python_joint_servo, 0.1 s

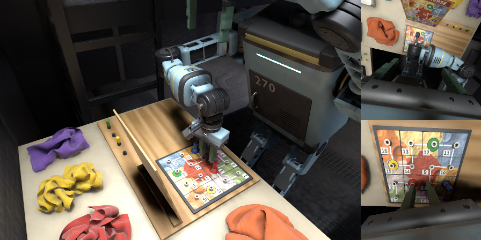R joints 102 12 -88 100 82 -92 73, 417 14 81, 0 0 -100, 25 -97 0, 28. L joints 149 0 -82 58 121 -115 68, 432 -18 479, 0 0 -100, 0 -100 0, 110. Torso joints 456. Base. Camera 786 416 637, -43 -67 -61, -84 54 1
right.servo_j([1.781, 0.210, -1.538, 1.746, 1.429, -1.598, 1.279])
right.gripper.move(0.028)
left.servo_j([2.595, 0.002, -1.424, 1.014, 2.109, -2.010, 1.185])
left.gripper.move(0.110)
torso.move(0.456)
base.move(0.000, 0.000, 0.000)

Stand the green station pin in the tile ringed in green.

right.servo_j([1.792, 0.336, -1.543, 1.765, 1.441, -1.580, 1.174])
left.servo_j([2.595, 0.003, -1.424, 1.015, 2.109, -2.010, 1.186])
